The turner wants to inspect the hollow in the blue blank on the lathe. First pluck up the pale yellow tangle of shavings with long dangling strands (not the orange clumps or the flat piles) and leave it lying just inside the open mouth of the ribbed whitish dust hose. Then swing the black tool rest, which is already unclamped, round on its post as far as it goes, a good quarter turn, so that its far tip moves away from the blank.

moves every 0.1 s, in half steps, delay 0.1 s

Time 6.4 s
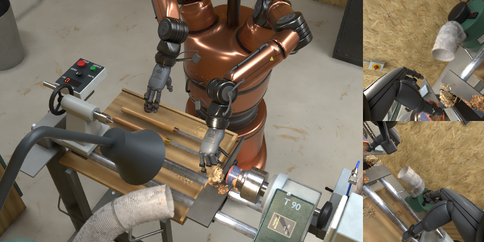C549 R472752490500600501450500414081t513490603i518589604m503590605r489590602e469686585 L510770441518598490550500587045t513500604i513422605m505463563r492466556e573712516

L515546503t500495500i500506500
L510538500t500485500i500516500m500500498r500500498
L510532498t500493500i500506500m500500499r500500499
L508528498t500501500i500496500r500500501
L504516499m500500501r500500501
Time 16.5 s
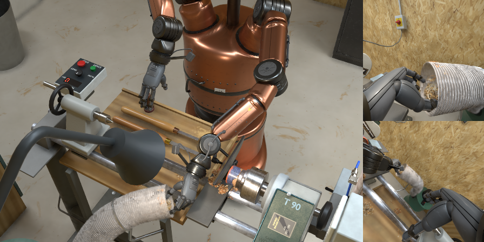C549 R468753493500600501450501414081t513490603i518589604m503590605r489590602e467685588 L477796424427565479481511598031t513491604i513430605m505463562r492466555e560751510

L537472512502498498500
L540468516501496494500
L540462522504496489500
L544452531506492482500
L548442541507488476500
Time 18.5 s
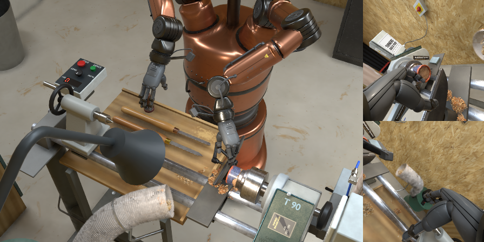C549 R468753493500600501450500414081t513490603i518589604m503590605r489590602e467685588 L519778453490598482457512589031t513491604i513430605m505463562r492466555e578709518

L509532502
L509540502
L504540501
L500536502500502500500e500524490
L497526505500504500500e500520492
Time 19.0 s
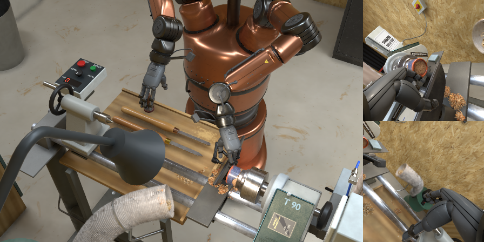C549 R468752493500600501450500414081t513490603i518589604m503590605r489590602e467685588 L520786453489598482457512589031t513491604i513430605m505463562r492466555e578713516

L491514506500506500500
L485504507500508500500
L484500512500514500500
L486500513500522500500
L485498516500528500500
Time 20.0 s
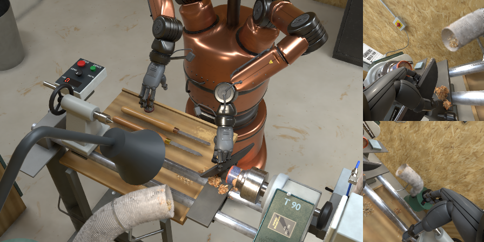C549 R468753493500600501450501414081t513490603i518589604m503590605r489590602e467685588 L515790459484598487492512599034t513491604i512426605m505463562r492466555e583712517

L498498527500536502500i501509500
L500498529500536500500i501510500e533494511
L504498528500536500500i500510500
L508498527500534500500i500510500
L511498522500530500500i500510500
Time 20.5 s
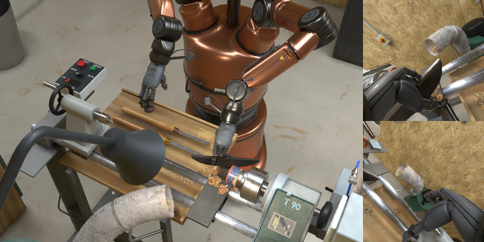C549 R468753493500600501450501414081t513490603i518589604m503590605r489590602e467685588 L514790466481598493525512596032t513491604i513429605m505463562r492466555e591710520

L512498518500524500500
L508498510500514500500
L505498505
Li499506499
Li499505499
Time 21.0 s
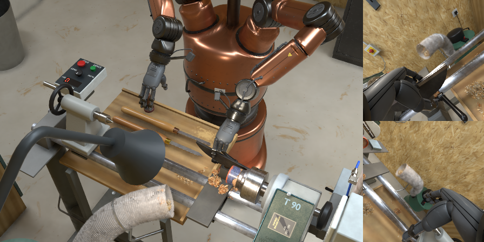C549 R468753493500600501450501414081t513490603i518589604m503590605r489590602e467685588 L515790470480598496542512590030t513491604i513434606m505463562r492466555e595708523

Li499504499
L504500501i500502500
L507500505
L508498508i500501500
L508498508
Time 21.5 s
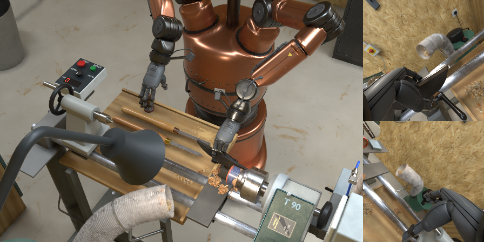C549 R468753493500600501450501414081t513490603i518589604m503590605r489590602e467685588 L515790470480598496542512590030t513491604i513433605m505463562r492466555e595708523

L508500508i499503499
L508500510
L510500510
L500498502500500500500
L502498498i500511500
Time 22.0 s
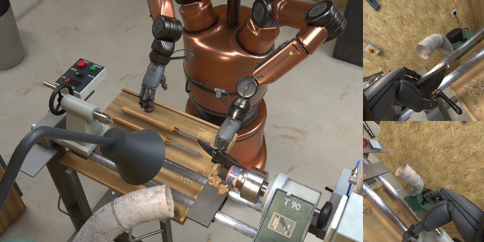C549 R467753493500600501450501414081t513490603i518589604m503590605r489590602e467685588 L516790472480598496542512590034t513491604i512425605m505463562r492466555e596707524

Li500511500
Li501511500
hold
Li501511500
Lt500502500i500509500
L502492498t500511500i500499501
L496484491i500497501
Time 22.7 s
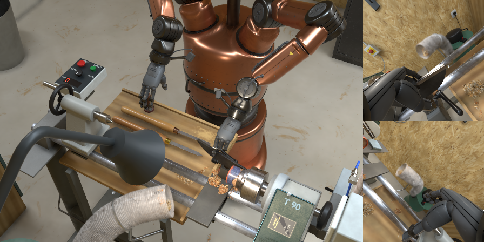C549 R468753493500600501450501414081t513490603i518589604m503590605r489590602e467685588 L516790472480598496543512590033t513491604i513428605m505463562r492466555e596707524

L498466490500498500500i500495501
L501446494i500493500
L513432505i500494499
L531424520
L541424528
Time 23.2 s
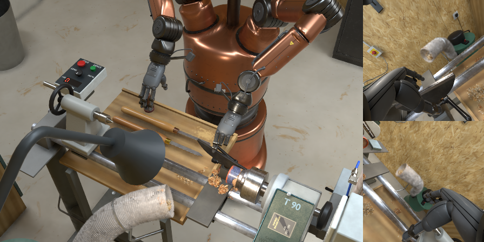C549 R468753493500600501450501414081t513490603i518589604m503590605r489590602e467685588 L517779471480598496542512590047t513502604i512421606m505463562r492466555e594698529

L543432528
L536448523
L524464517
L514480509
hold
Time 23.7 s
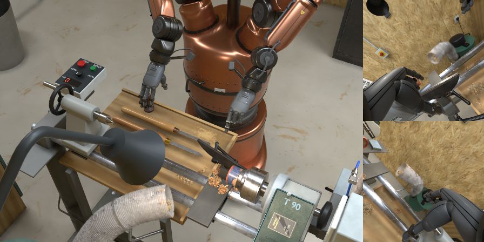C549 R468752493500600501450500414081t513490603i518589604m503590605r489590602e467685588 L526763477480598496542512590048t513502604i512419605m505463562r492466555e595682546

hold
hold
hold
hold
hold
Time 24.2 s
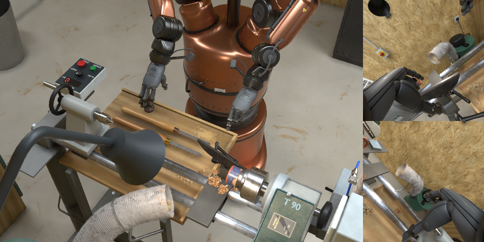C549 R468753493500600501450500414081t513490603i518589604m503590605r489590602e467685588 L527762477480598496542512590048t513502604i512419605m505463562r492466555e595682547

hold
hold
hold
hold
hold
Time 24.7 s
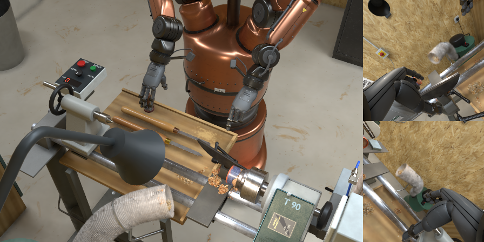C549 R468752493500600501450500414081t513490603i518589604m503590605r489590602e467685588 L527762477480598496542512590048t513502604i512419605m505463562r492466555e595682547

done
